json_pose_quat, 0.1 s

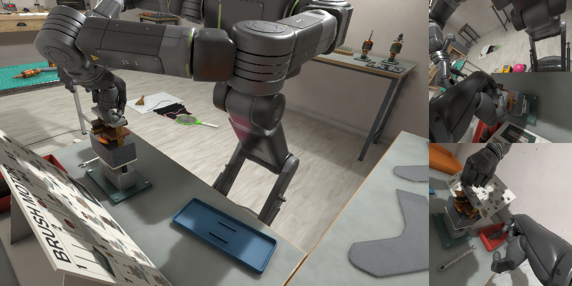R 436 -246 1020, 25 17 -95, 78 54 31, 33, tips 15 13 109, 15 80 110, 7 43 74, -10 40 66, -22 39 59. L 448 -30 1021, 1 -1 -100, 77 64 0, 0, tips 17 -35 106, 19 -55 108, 6 -45 63, -10 -43 57, -22 -41 52. Base. Camera 694 490 1303, -64 -56 -52, -69 72 6
{"right": {"position": [0.436, -0.246, 1.020], "rotation": [0.073, 0.460, 0.874, 0.137], "gripper": 0.033, "thumb": [0.015, 0.013, 0.109], "index": [0.015, 0.080, 0.110], "middle": [0.007, 0.043, 0.074], "ring": [-0.010, 0.040, 0.066], "little": [-0.022, 0.039, 0.059]}, "left": {"position": [0.448, -0.030, 1.021], "rotation": [0.006, 0.423, 0.906, -0.004], "gripper": 0.000, "thumb": [0.017, -0.035, 0.106], "index": [0.019, -0.055, 0.108], "middle": [0.006, -0.045, 0.063], "ring": [-0.010, -0.043, 0.057], "little": [-0.022, -0.041, 0.052]}, "base": [0.000, 0.000, 0.000]}

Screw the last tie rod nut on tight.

{"right": {"gripper": 0.034, "thumb": [0.015, 0.014, 0.109], "ring": [-0.010, 0.040, 0.065], "little": [-0.021, 0.039, 0.059]}, "left": {"position": [0.446, -0.030, 1.021], "rotation": [0.001, 0.455, 0.890, -0.001], "thumb": [0.019, -0.046, 0.101], "index": [0.021, -0.045, 0.101]}}
